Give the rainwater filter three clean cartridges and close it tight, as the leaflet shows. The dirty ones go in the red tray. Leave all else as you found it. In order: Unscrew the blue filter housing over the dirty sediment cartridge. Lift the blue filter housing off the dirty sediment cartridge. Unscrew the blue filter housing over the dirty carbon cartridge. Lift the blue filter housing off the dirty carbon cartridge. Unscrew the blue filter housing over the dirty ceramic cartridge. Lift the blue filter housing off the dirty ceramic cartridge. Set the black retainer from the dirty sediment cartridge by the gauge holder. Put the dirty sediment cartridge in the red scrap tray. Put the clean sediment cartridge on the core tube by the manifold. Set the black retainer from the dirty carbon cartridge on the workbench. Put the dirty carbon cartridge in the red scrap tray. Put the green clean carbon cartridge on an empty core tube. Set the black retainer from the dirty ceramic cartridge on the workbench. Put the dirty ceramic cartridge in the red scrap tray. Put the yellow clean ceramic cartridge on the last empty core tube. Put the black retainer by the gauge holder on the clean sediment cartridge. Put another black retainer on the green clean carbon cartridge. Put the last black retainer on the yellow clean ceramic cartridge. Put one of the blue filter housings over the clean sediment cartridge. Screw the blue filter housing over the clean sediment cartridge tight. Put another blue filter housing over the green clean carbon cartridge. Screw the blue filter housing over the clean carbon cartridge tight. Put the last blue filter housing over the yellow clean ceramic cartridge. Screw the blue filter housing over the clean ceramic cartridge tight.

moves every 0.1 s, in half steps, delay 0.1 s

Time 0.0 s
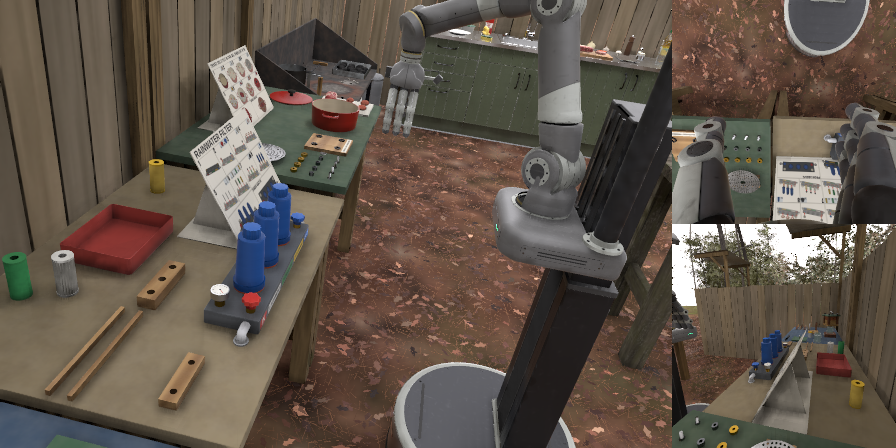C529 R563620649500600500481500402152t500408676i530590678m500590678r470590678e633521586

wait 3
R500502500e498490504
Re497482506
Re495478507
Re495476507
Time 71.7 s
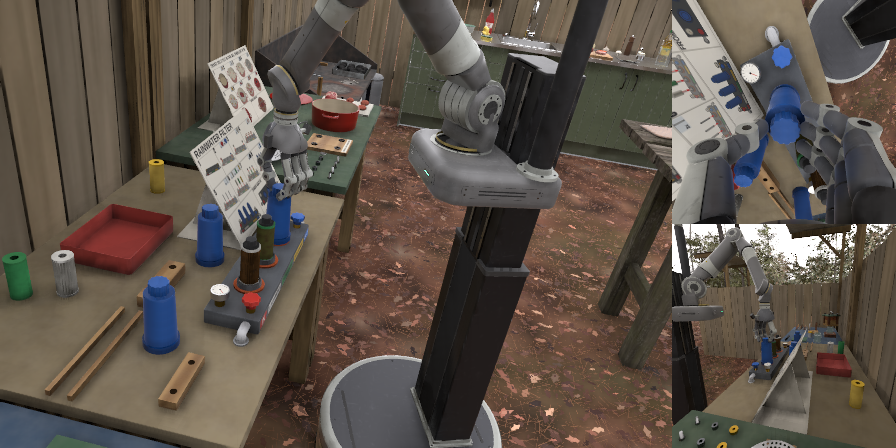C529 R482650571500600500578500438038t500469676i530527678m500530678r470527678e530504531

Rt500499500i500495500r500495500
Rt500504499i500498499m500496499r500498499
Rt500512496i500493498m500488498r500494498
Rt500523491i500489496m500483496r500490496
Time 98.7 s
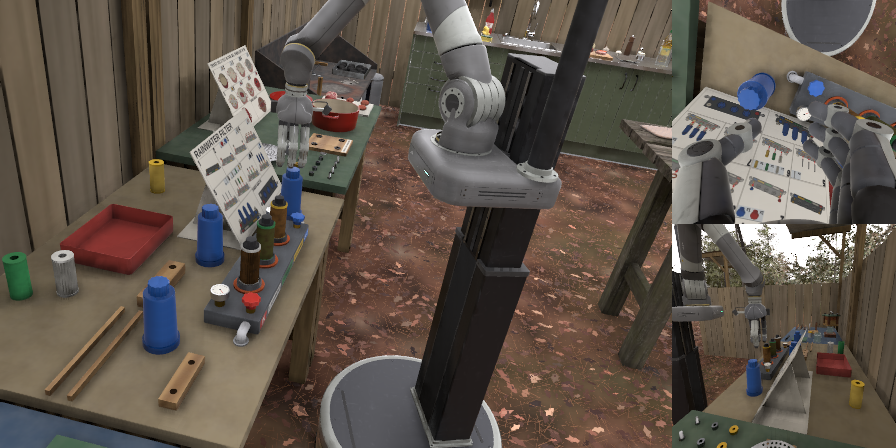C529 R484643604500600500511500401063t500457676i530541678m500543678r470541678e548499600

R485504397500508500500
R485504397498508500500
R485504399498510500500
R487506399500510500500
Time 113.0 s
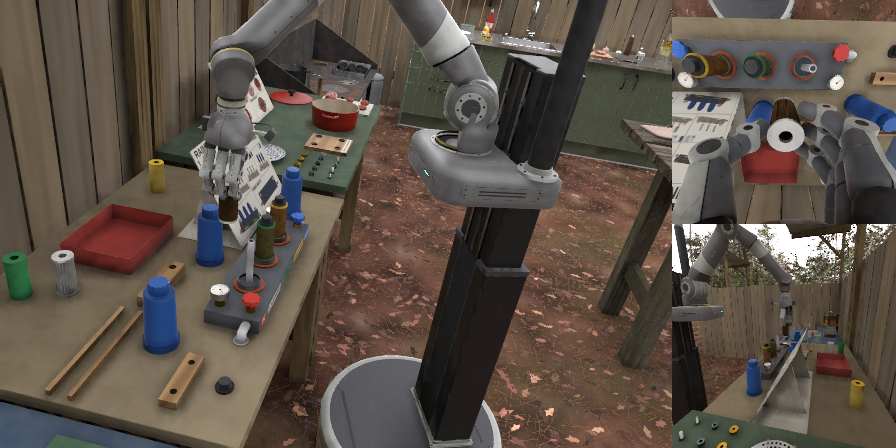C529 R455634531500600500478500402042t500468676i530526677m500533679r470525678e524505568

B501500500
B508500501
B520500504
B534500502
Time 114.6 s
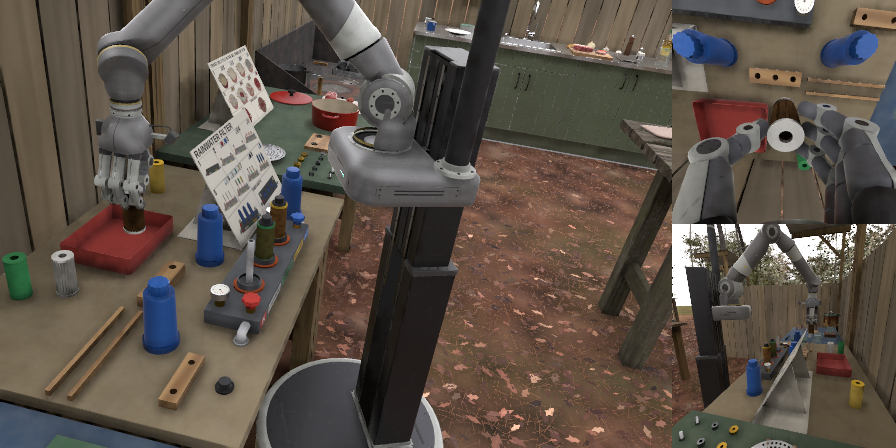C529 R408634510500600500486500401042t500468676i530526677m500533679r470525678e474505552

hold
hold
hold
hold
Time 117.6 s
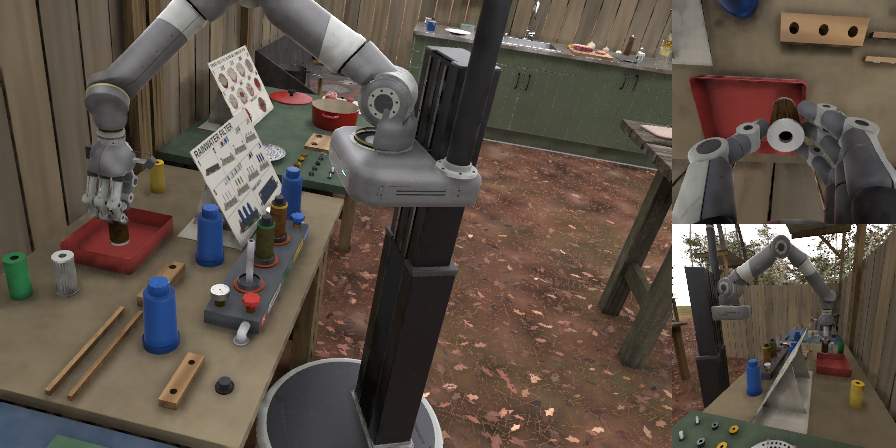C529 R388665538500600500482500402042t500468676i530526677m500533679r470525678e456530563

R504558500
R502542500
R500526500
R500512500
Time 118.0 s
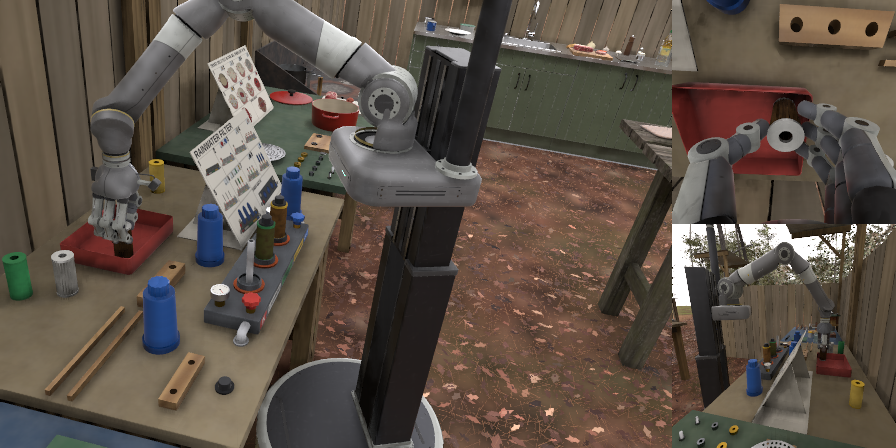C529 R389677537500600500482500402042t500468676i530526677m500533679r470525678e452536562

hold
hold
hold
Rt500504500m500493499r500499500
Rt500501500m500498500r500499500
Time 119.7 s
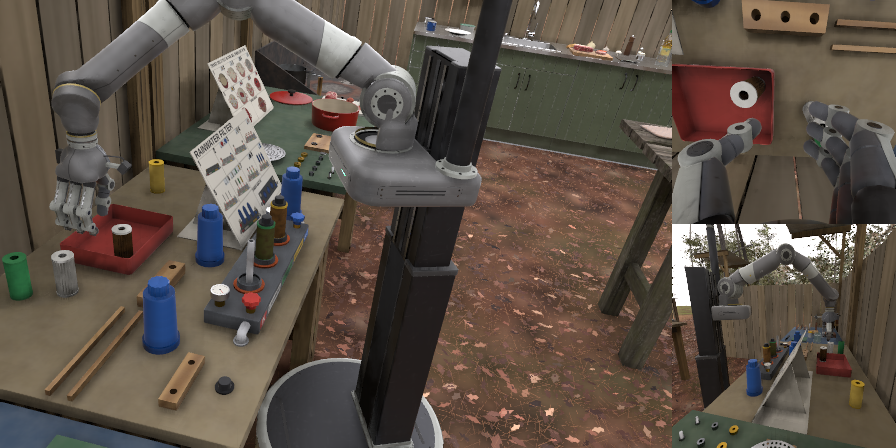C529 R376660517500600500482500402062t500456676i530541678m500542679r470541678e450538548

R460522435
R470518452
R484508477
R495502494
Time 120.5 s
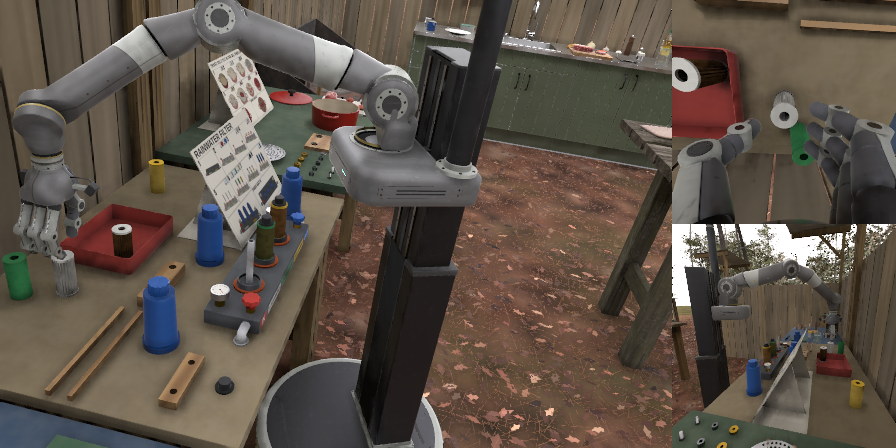C529 R367665504500600500482500402062t500456676i530541678m500542679r470541678e446549540

R502544500
R502546500
R502542500
R500532500
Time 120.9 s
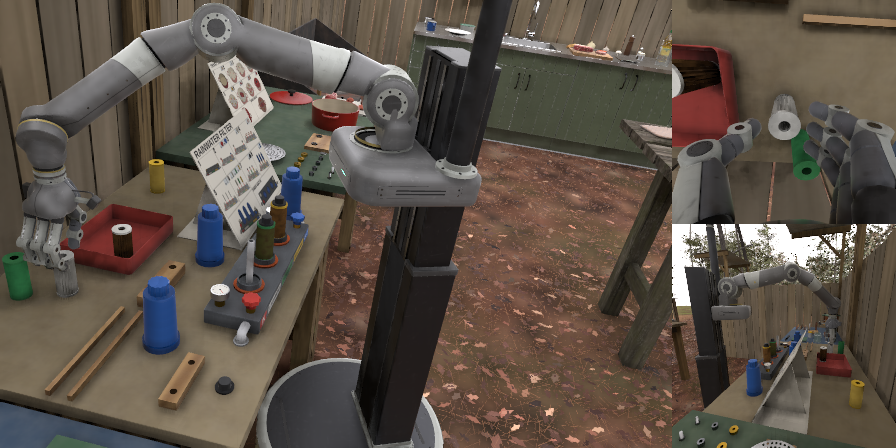C529 R368676504500600500482500402062t500456676i530541678m500542679r470541678e445556539

R500516500
hold
hold
R500500500t500504500i500496500m500495499r500496500
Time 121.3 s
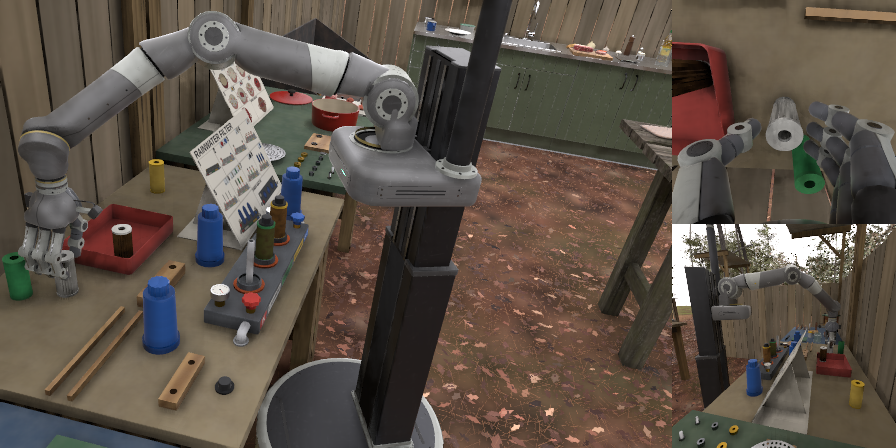C529 R368678504500600500482500402062t500456676i530541678m500542679r470541678e445557539

Rt500512500i500489500m500487499r500489500
Ri500489500r500489500
Rt500512500i500489500m500488500r500489500
Rt500504500i500498500m500499500r500498500
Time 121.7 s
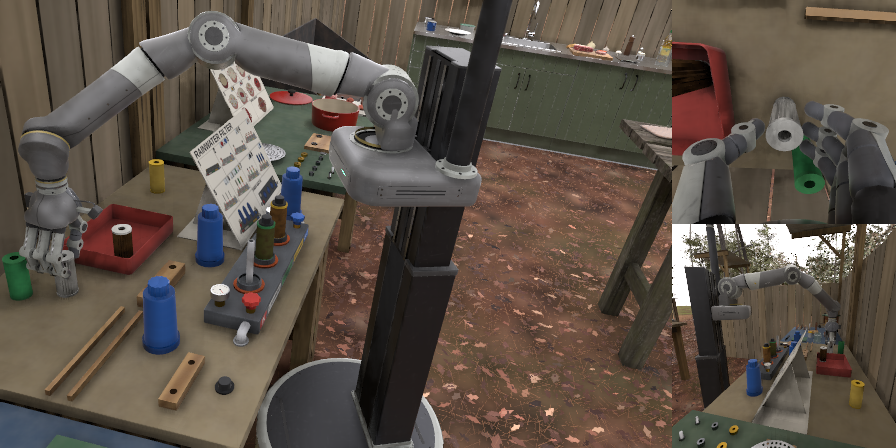C529 R368678504500600500482500402043t500465676i530532678m500532678r470532678e445557539

Rt500502499i500502500m500499499r500501500
Rt500504498i500502500m500497499r500502500
Rt500505498
R500494500t500506499i500497500m500494499r500497500
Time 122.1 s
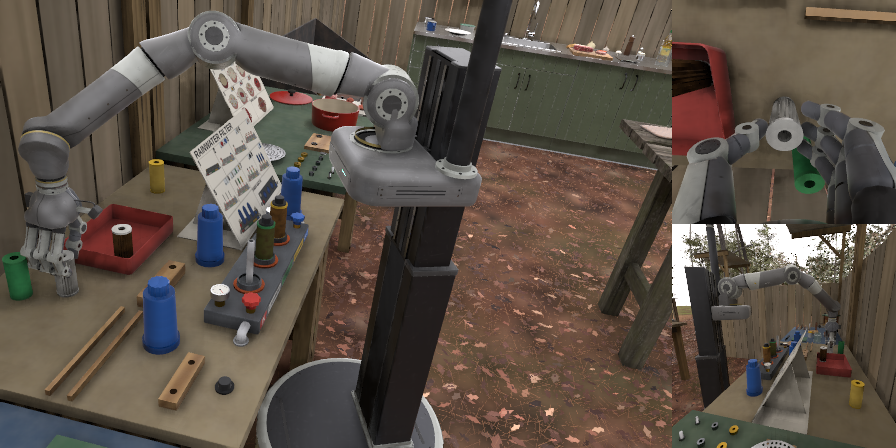C529 R368678504500600500482500402042t500467676i530531678m500533678r470531678e445557539

R500468500m500493499
R502436500
R508412501t500505499i500498500m500492499
R520406500m500491499r500498500
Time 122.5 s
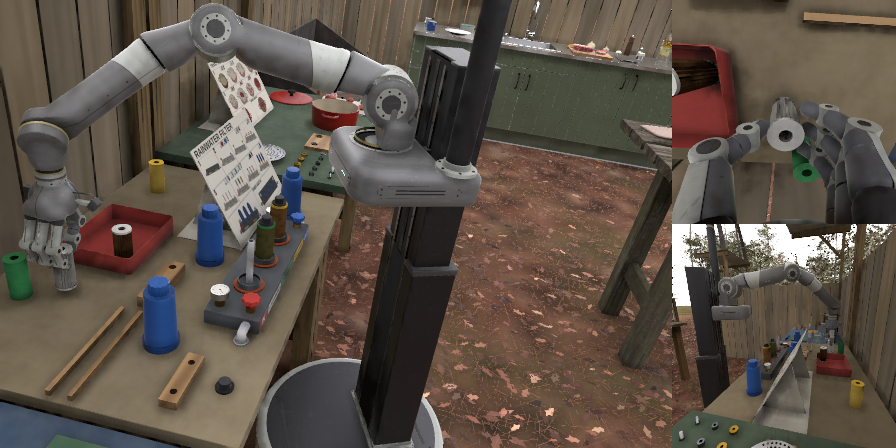C529 R368669504499600500482500402042t500468676i530528678m500533678r470528678e447547540

R548430498t500506499i500498500
R580464497m500491498e532424525
R596496498e532436523
R594516500e527450512
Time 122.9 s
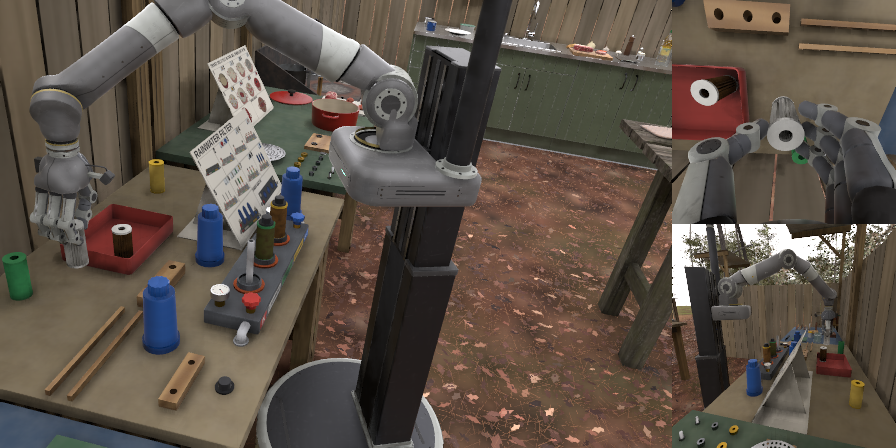C529 R381656503499600500482500402041t500468676i530527678m500533679r470527678e454530544

R580520499
R560514499
R532508499
hold
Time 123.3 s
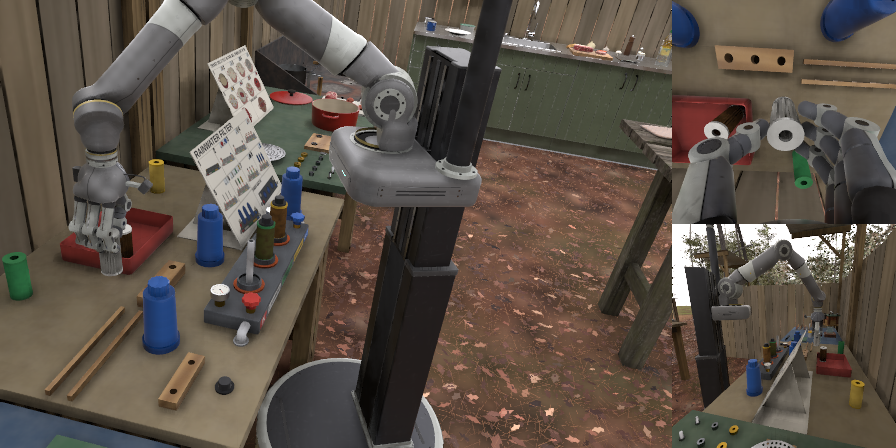C529 R397660503499600500482500402041t500468676i530526678m500533679r470526678e458524545

hold
R500500500500500498500
hold
B496500500
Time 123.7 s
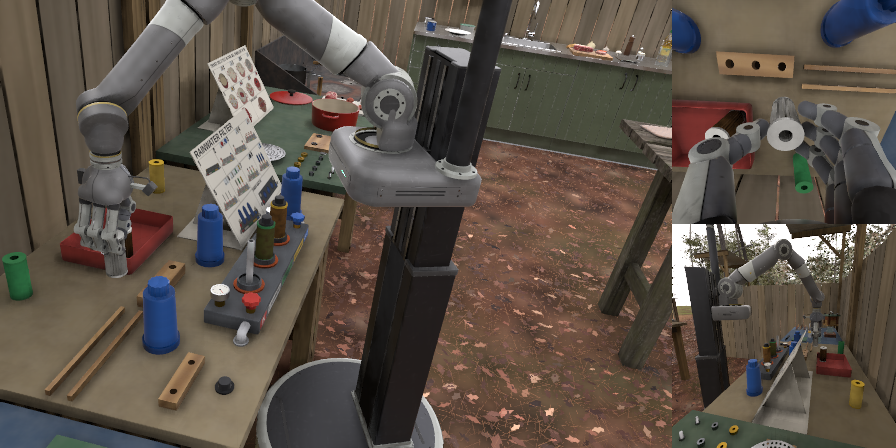C529 R398660503500600500482500402041t500468676i530526678m500533679r470526678e458524545

B484500500
B469500500
B456500500
B450500500
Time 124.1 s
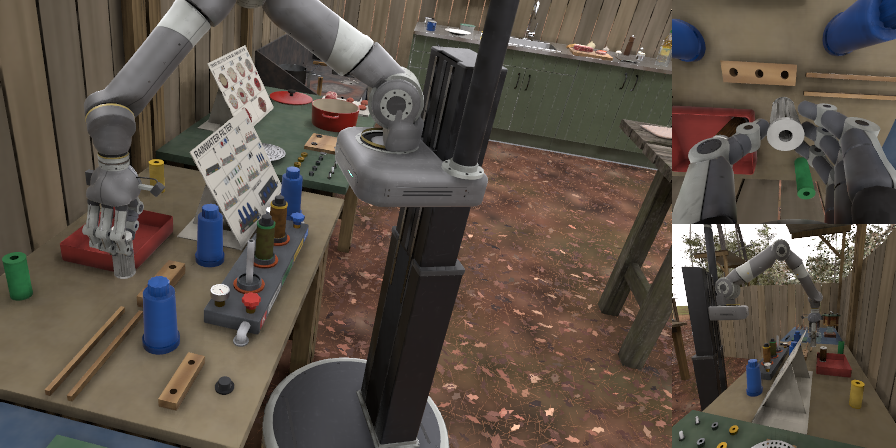C529 R407661505500600500482500402041t500468676i530526678m500533679r470526678e470525548

B451500499
B458500499
B469500500
B485500500
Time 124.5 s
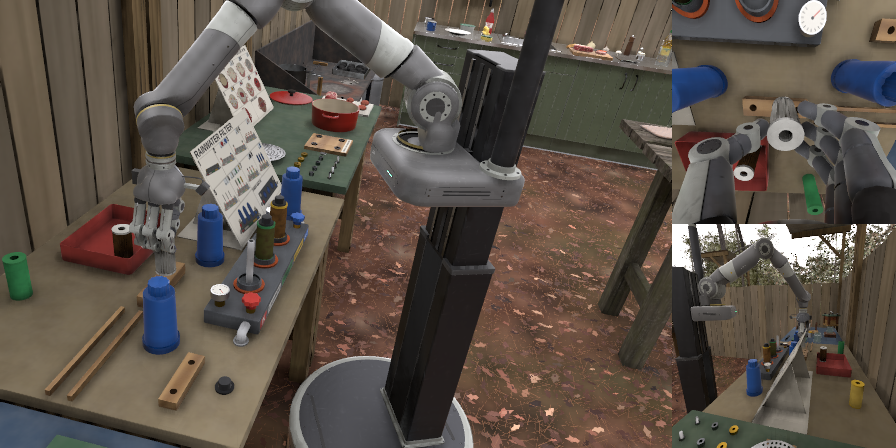C529 R427660510500600500482500402041t500468676i530526678m500533679r470526678e488524552

hold
hold
hold
hold
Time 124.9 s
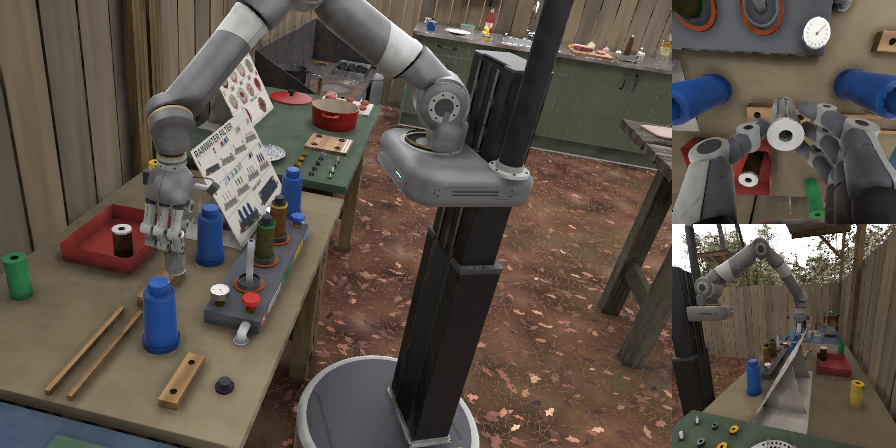C529 R428661511500600500482500402041t500468676i530526678m500533679r470526678e488525553

Rm500490498
hold
hold
hold
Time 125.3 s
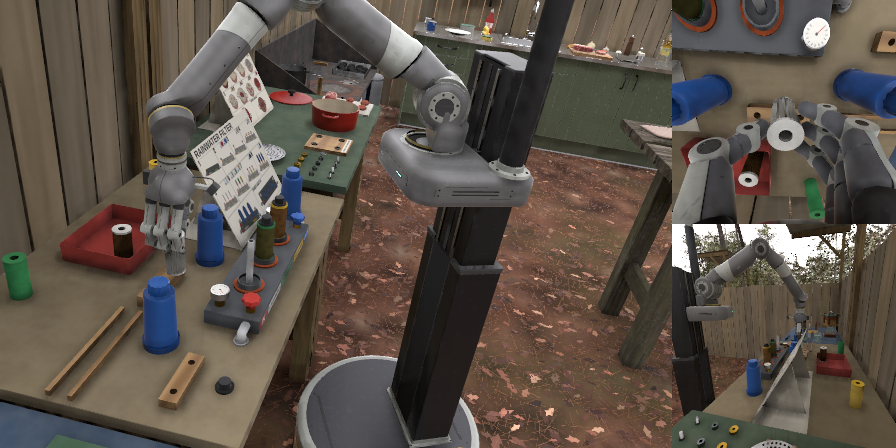C529 R428660511500600500482500402041t500468676i530526678m500533679r470526678e488525552

R518478502
R536456503
R551438506
R559430505
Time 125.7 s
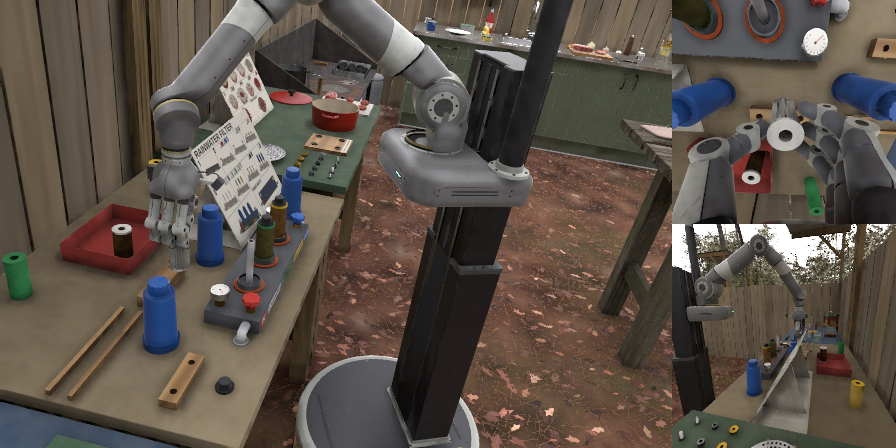C529 R434654511500600500482500402041t500468676i530526678m500533679r470526678e495516554

R561428505
R561428505
R561426505
R563428507
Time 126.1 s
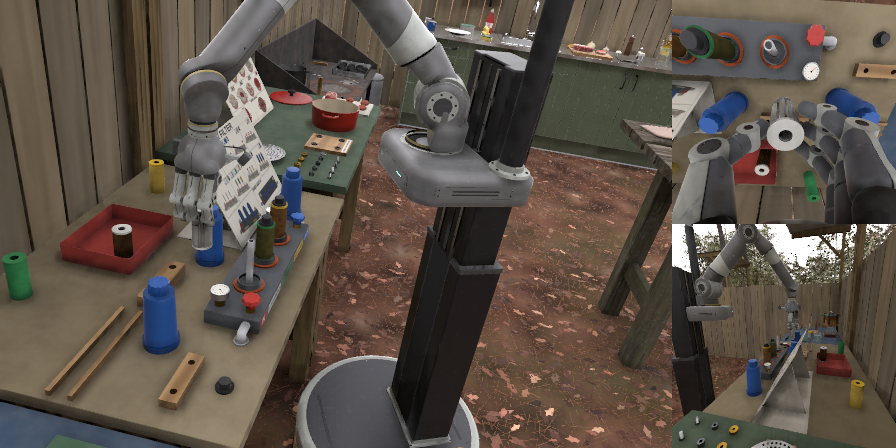C529 R447638512499600500482500402041t500468676i530526678m500532679r470526678e510501556

R567434504
R571446506
R575482506
R571520506
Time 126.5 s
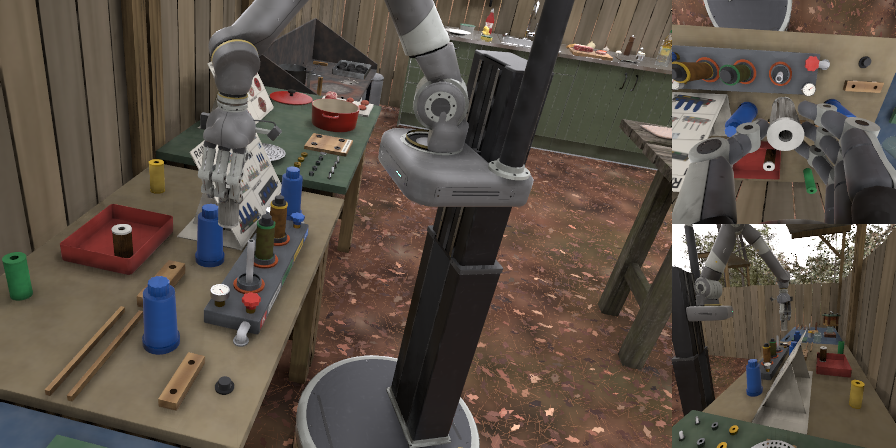C529 R462625514499600500482500402041t500468676i530526678m500532679r470526678e526491557

R549540504
R522542502
R508526501
hold
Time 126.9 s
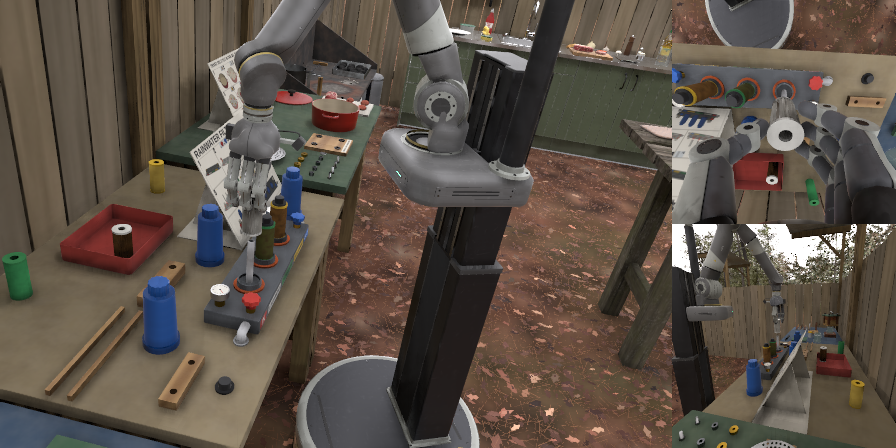C529 R472633515500600500482500402041t500468676i530526678m500532679r470526678e524491556

hold
R498526500498500500500
R496556500
R498570500496500500500
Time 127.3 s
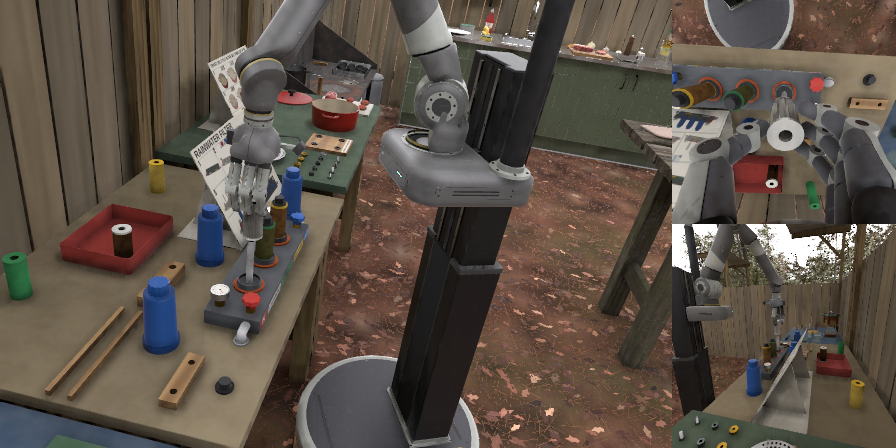C529 R472637515500600499482499402041t500468676i530526678m500532679r470526678e520494556

R500570502
R502568502496500502500
R502568500
R502566500
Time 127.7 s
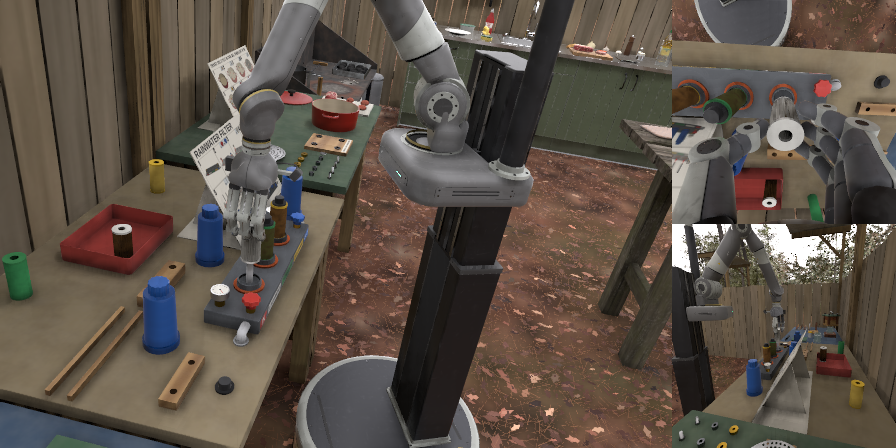C529 R471653515500600497482497402041t500468676i530526678m500532679r470526678e509502553

R500556500
R502540500
R502524500
R500510502
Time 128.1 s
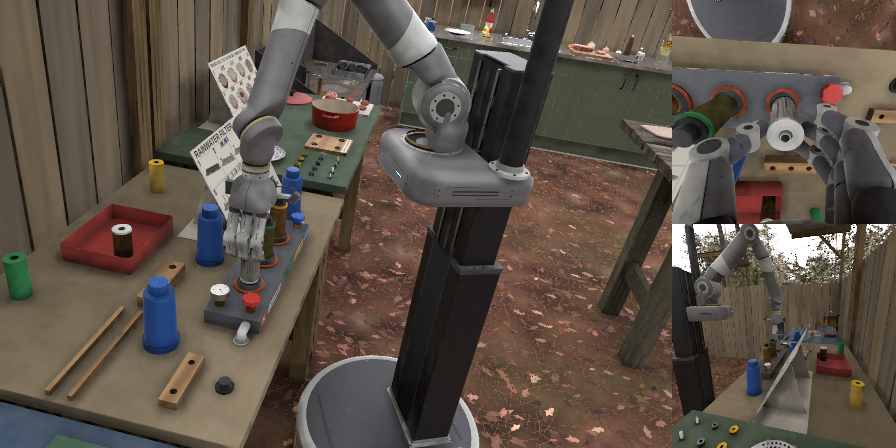C529 R472664515500600497481497402041t500468676i530526678m500532679r470526678e503507549

hold
hold
hold
R500500500t500503500m500495499
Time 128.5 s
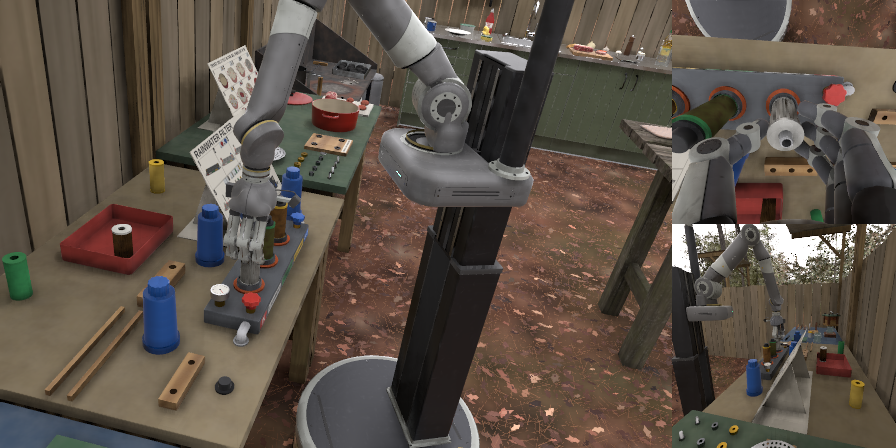C529 R471665515499600497482496402041t500468676i530526678m500533679r470526678e502507549

R500500500500502500500t500499500m500499500
Rt500498500i500502500m500502500r500502500
R500494500500500500500t500497500i500503500m500503500r500503500
R500470500500498500500t500496500i500505500m500504500r500505500
R500440502t500493499i500510500m500507499r500510500e535466533
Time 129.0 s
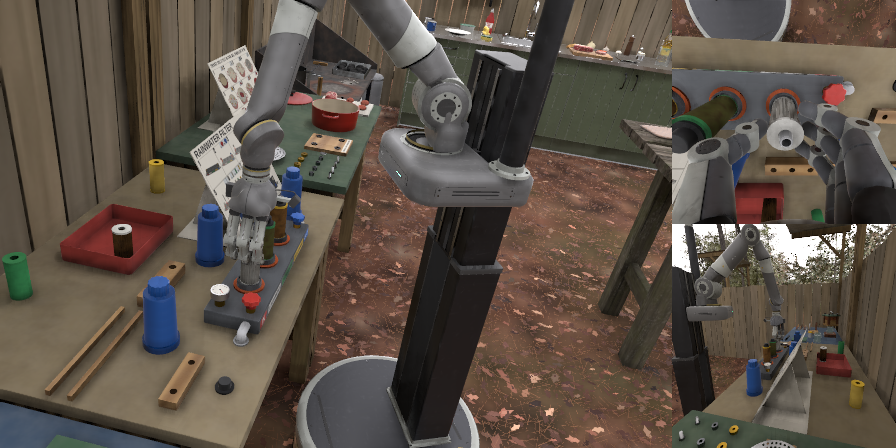C529 R471664515499600497481497402046t500466676i530528678m500535679r470528678e504506550

R503418508t500491499i500512500m500507499r500512500
R506414522r500510500
R510434549502500498500t500495500i500506500
R515462577504500498500
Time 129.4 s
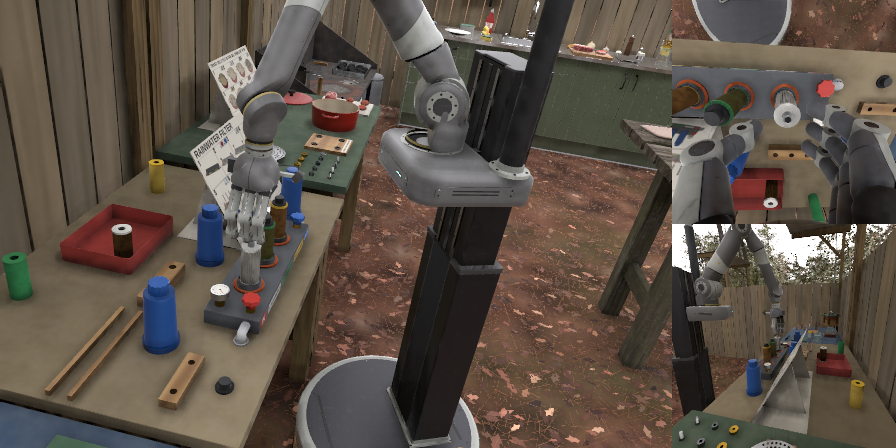C529 R472646518498600497482497402061t500457675i530540678m500542678r470540678e517495559

R516484593504500498500
R516500591m500499500
R514516571502500498500
R510524549
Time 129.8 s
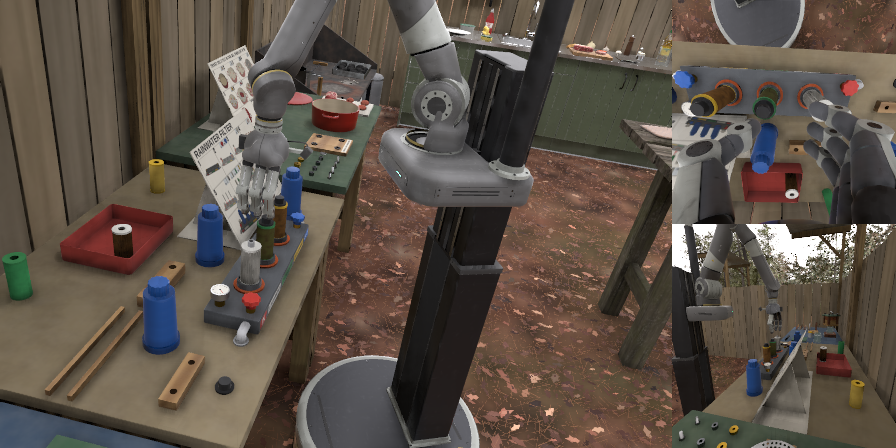C529 R476644538500600499482499402062t500456676i530541678m500542678r470541678e523493567

R506518526
R501506508502500500500
hold
hold
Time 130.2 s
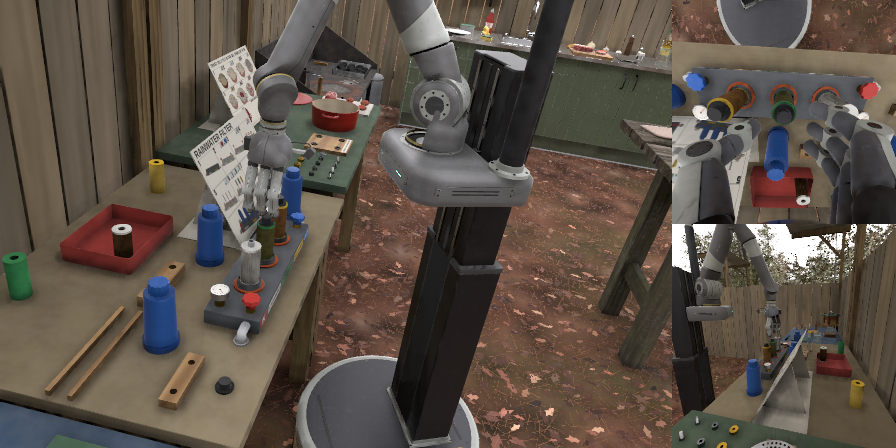C529 R477647543500600499482499402062t500456676i530541678m500542678r470541678e522494567

R500520498t500508500i500492500m500491500r500492500
R498538498502500500500t500501500i500500501m500499500r500499500
R498542498t500505499i500498500m500498499r500498500
R500536500t500505500i500495500m500495500r500495500
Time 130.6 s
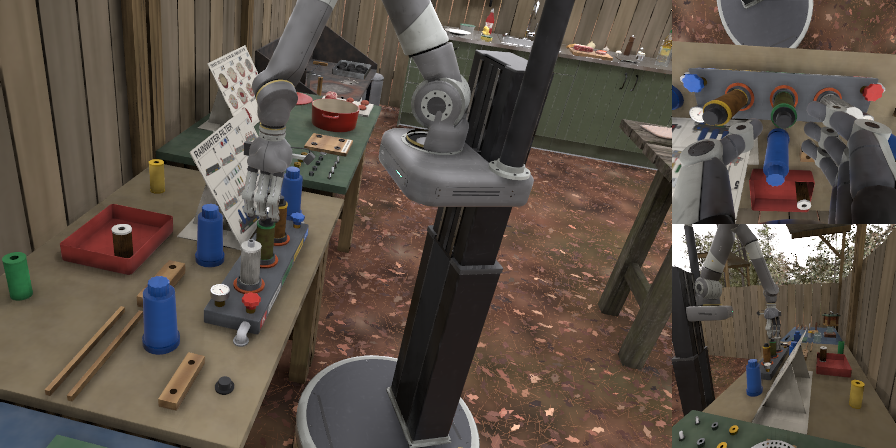C529 R476654542501600500482500402056t500459676i530539678m500538678r470538678e516497566

R502520502t500505500i500495500m500495500r500495500
Ri500495500
Rt500504500i500496500m500496500r500496500
Rt500502500i500499500m500499500r500499500
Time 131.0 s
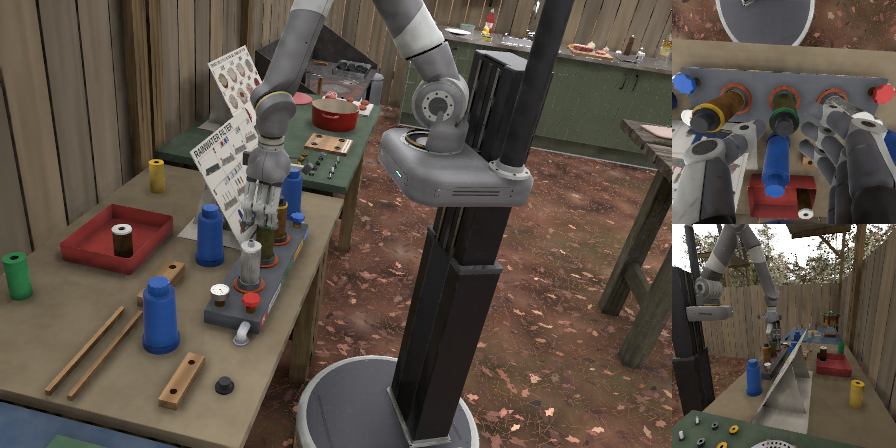C529 R477656543500600500482500402046t500464676i530534678m500534678r470533678e514499565

Rt500505499i500498499m500497499r500498499
Rt500501500i500499500m500499500r500500501
Rt500502500i500497500m500497500r500497500
Rt500510501i500489501m500489501r500489501
Ri500489500m500488500r500488500
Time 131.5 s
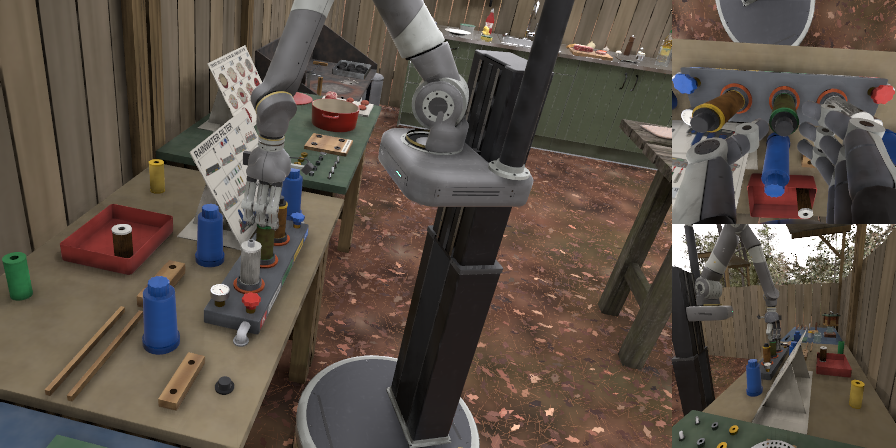C529 R477656542500600500482500402037t500468676i530529678m500529678r470529678e514498565

Rt500511500i500488500m500488500r500488500
Rt500505500i500494500m500494500r500494500
Rt500501500i500499500m500499500r500499500
Rt500503499m500497499r500500499
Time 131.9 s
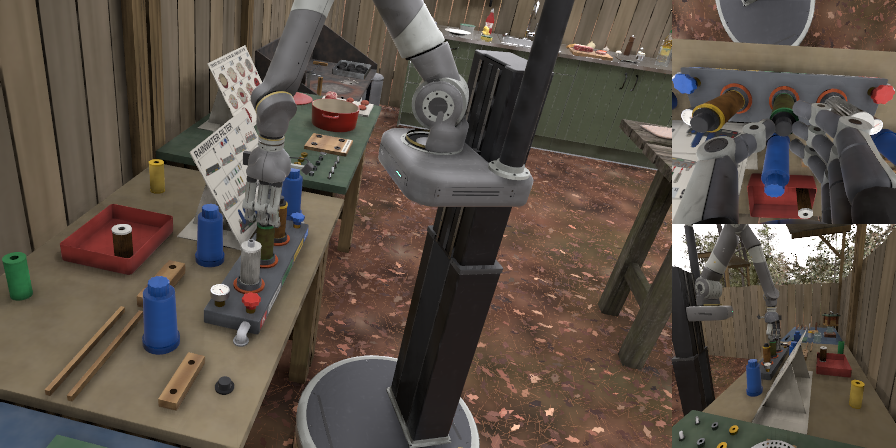C529 R477656542500600500482500402022t500476676i530519678m500521679r470518678e514498565

R500496500t500505498i500500499m500496498r500499499
R500476500
R500452496t500506498i500498499m500495498r500498500
R502434480500504500500t500505499
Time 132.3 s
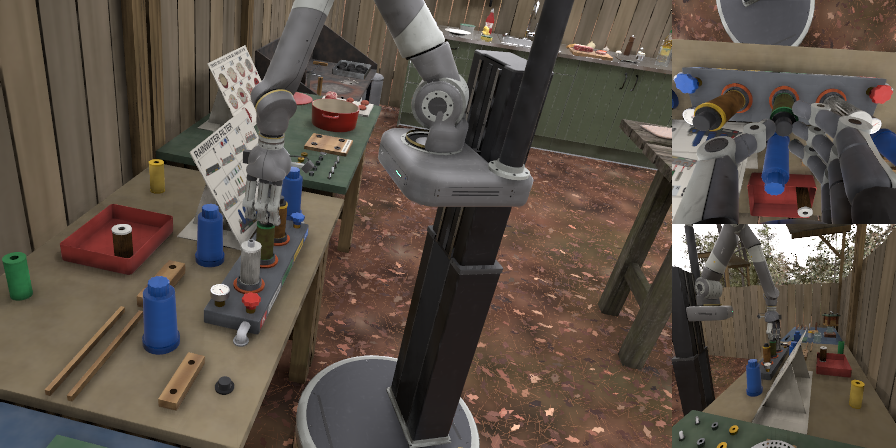C529 R477651542500600501482501402021t500477676i530519677m500521679r470518677e519495566

R502430458500506500500
R504458429500508500500m500494498
R504496407500508500500
R503522401500508498500
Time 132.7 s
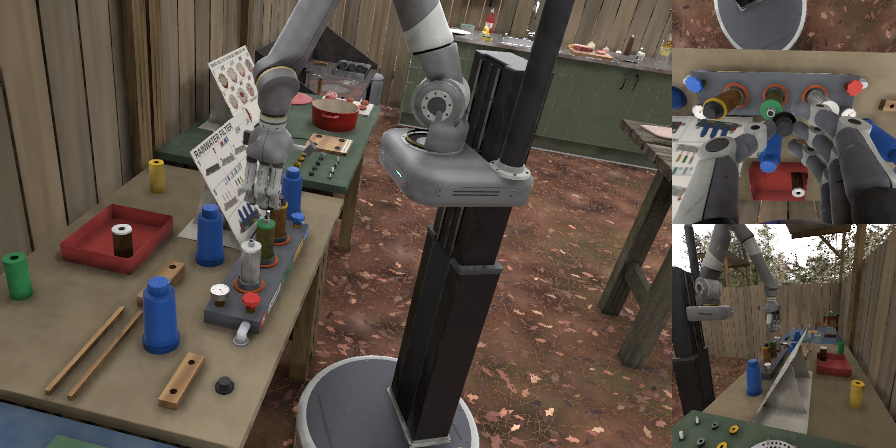C529 R478641531499600501477500403021t500478676i530518677m500522679r470517677e524491559

R503530401498508498500
R507530401498506500500
R508530403500506502500
R506536405500508502500e461534441
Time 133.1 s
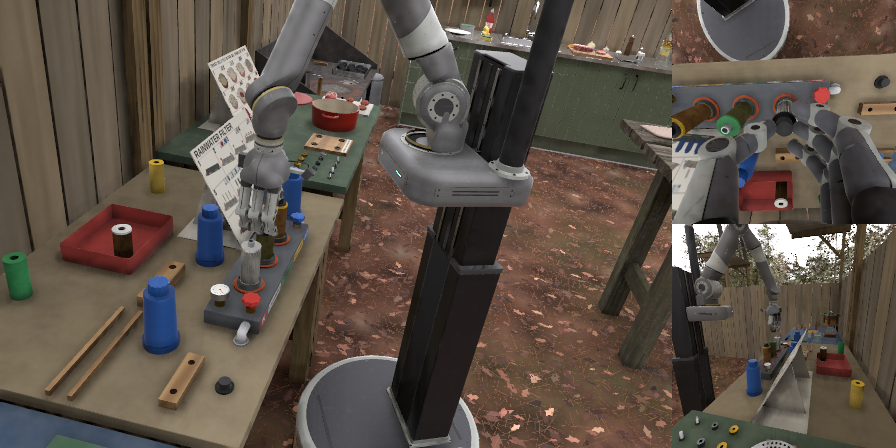C529 R479648508500600501472501404021t500478676i530518677m500522679r470517677e515497546

R506544407498508500500e461540439
R506550411498508500500e464544431
R504554413498508502500e469546426
R504556413498506502500
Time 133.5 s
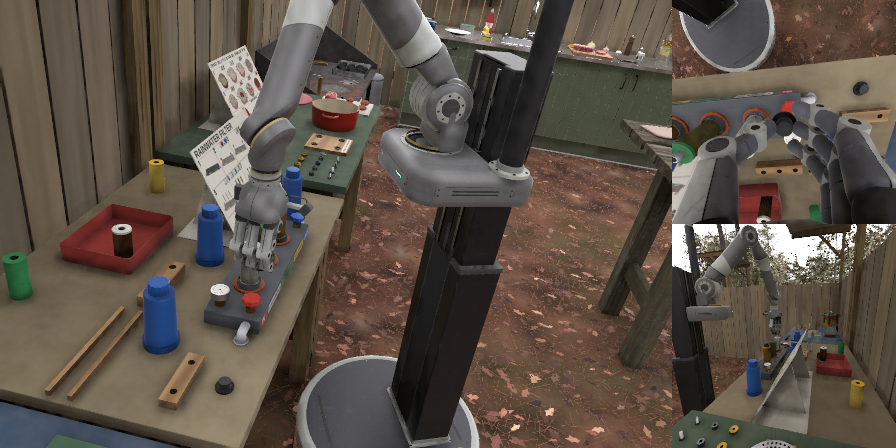C529 R480660485500600501464501407021t500478676i530518677m500522679r470517677e506507531

R505554415498506500500
R505554415498508500500
R505556419498508502500
R504568435500506502500
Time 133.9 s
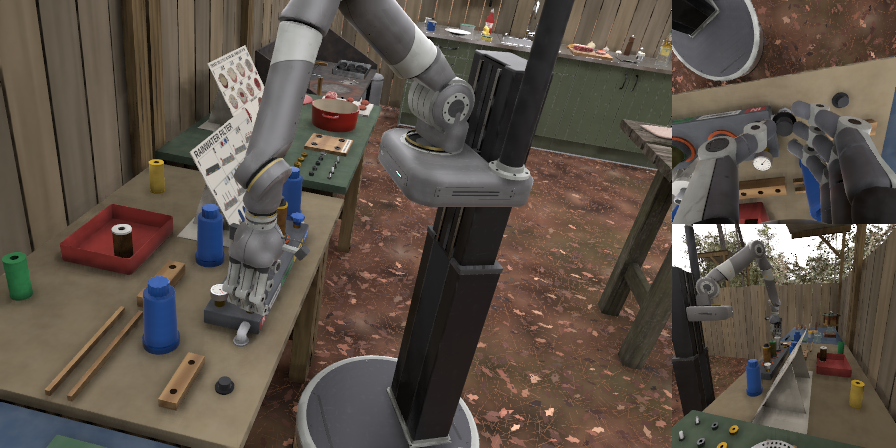C529 R481671468501600501460501409021t500478676i530518677m500522679r470517677e502520515

R502576456498504502500
R500570478498504502500
R499556494
R500530502
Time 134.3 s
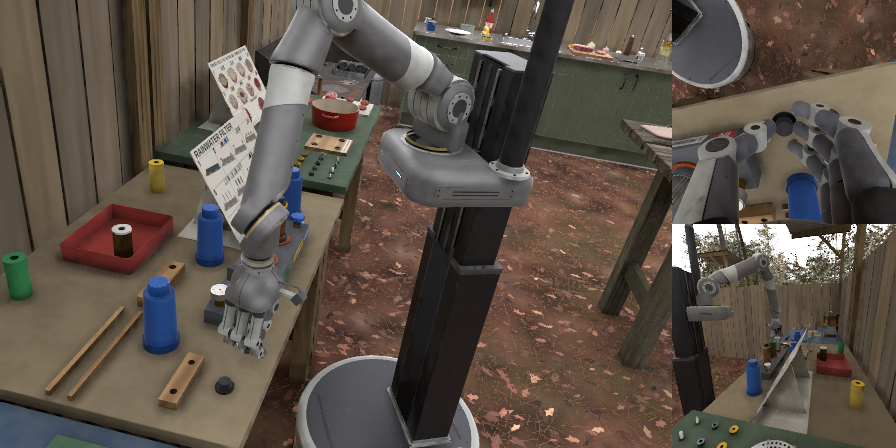C529 R481688460500600501456501410021t500478676i530518677m500522679r470517677e499533504

R500508502
hold
hold
R498512500
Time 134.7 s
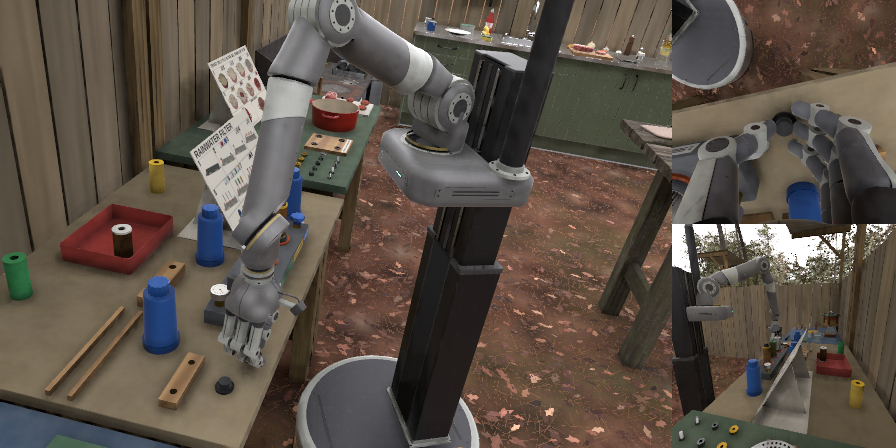C529 R482689460500600500456500410021t500478676i530518677m500522679r470517677e499533504

R500524500
R500524502
R500516502
R500508500
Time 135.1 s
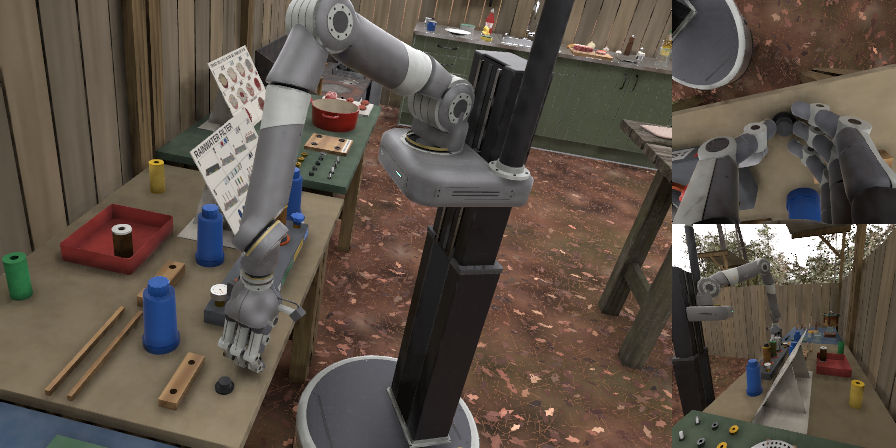C529 R481694460500600501456500410021t500478676i530518677m500522679r470517677e499537502

hold
hold
hold
Rt500503499m500495499
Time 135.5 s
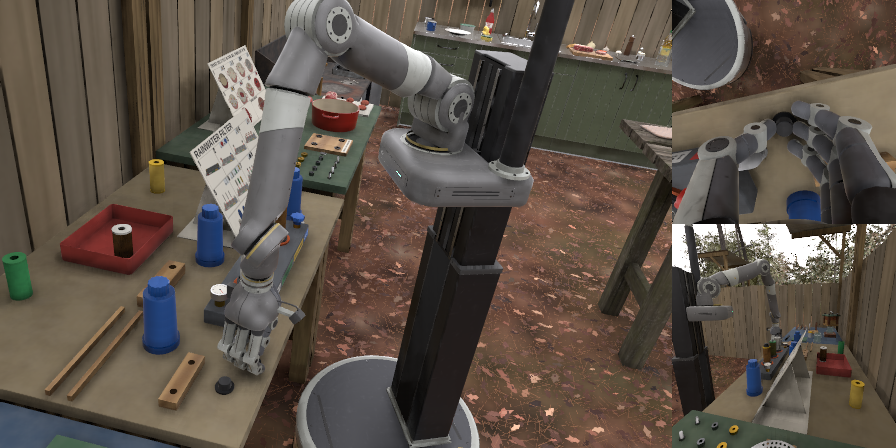C529 R481694460500600500456500410021t500478676i530518677m500522679r470517677e498537502

Rt500501500m500498500
Rt500499500i500501500m500501500r500501500
R500494500t500498500i500503500m500502500r500503500
R500468500t500496500i500504500m500503500r500504500
R500436502t500495500i500505500m500504500r500505500
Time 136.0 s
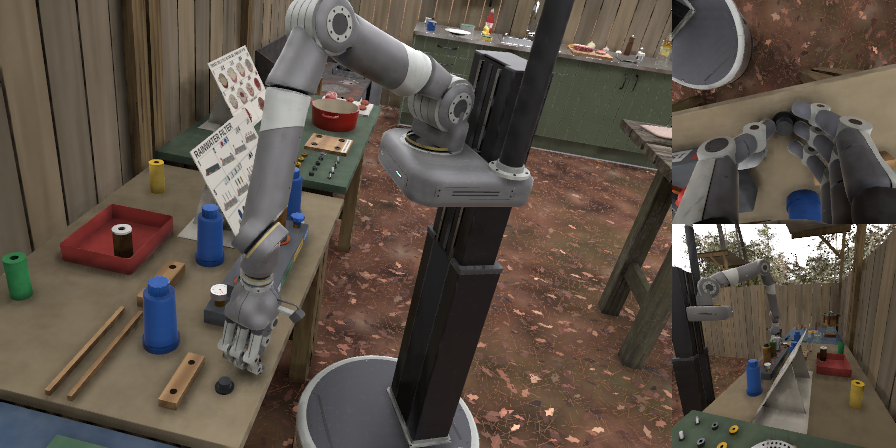C529 R481689460499600500457500410026t500475676i530521677m500524679r470519677e499535503

R501412508500498500500t500488500i500513501m500511500r500514501
R500406518500494498500t500482500i500520501m500517499r500521501
R496416545500494498500
R494430573500492500500
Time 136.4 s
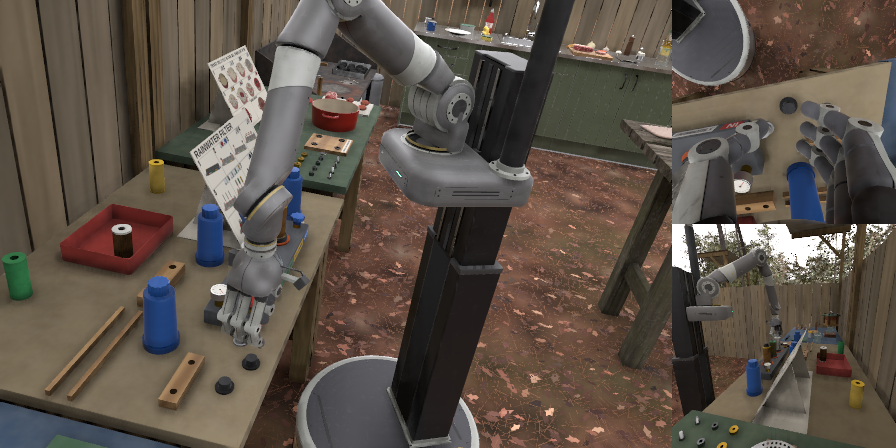C529 R481670467499600500460499408057t500459676i530539678m500540678r470538679e503519514

R495438585500492498500
R496440587502492498500
R494440587502492498500
R496442587502492498500
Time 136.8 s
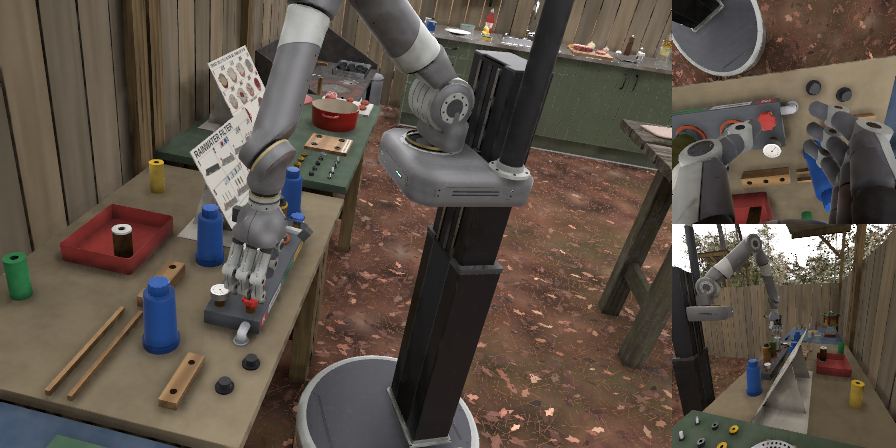C529 R480658484499600499466499406062t500456676i530541678m500542678r470541678e508506531

R494452595502492498500
R495464599502492500500e525466576
R493476601502492500500e522474572
R493486605500492498500e522480564
